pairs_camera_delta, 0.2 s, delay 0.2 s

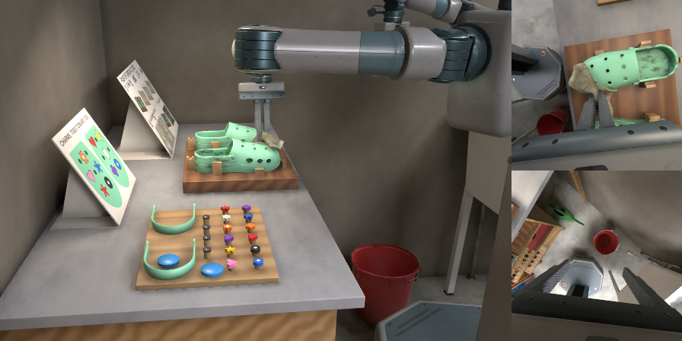R 460 -343 1697, 0 94 34, 80 -20 57, 128. L 20 -90 1432, 3 99 16, -99 4 -10, 8. Base. Camera 501, 0 -94 -34

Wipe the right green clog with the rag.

R: position x=+0 y=+0 z=+0 rotation rx=-0.1 ry=+0.0 rz=+0.0 | L: position x=-63 y=-5 z=-17 rotation rx=-0.4 ry=-0.3 rz=+0.2 grip=-4 | base forward=+0 left=+0 turn_left=+0.0
